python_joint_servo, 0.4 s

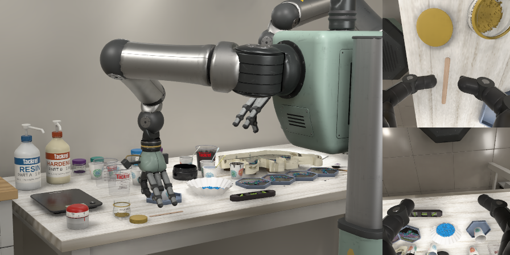R joints 123 17 -94 130 -73 28 116, 335 -19 283, 0 0 -100, 0 100 0, 84, tips 0 -52 145, 23 102 129, 0 50 147, -23 102 129. L joints 96 38 -117 93 -67 4 -38, 549 247 55, -1 0 -100, 100 -4 -1, 24, tips 0 23 129, 23 -103 129, 0 -19 131, -23 -101 130. Torso joints 745. Camera -1008 1079 548, 84 -52 -16, -53 -85 1
right.servo_j([2.150, 0.289, -1.643, 2.267, -1.271, 0.481, 2.031])
right.gripper.move(0.084)
right.move_thumb(0.000, -0.052, 0.145)
right.move_index(0.023, 0.102, 0.129)
right.move_middle(0.000, 0.050, 0.147)
right.move_ring(-0.023, 0.102, 0.129)
left.servo_j([1.679, 0.670, -2.043, 1.619, -1.161, 0.069, -0.664])
left.gripper.move(0.024)
left.move_thumb(0.000, 0.023, 0.129)
left.move_index(0.023, -0.103, 0.129)
left.move_middle(0.000, -0.019, 0.131)
left.move_ring(-0.023, -0.101, 0.130)
torso.move(0.745)

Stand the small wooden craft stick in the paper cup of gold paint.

right.move_index(0.023, 0.103, 0.129)
right.move_ring(-0.023, 0.103, 0.129)
left.servo_j([1.671, 0.668, -2.044, 1.613, -1.155, 0.065, -0.666])
left.gripper.move(0.022)
left.move_thumb(0.000, 0.020, 0.129)
left.move_index(0.023, -0.103, 0.130)
left.move_middle(0.000, -0.019, 0.130)
left.move_ring(-0.023, -0.102, 0.129)
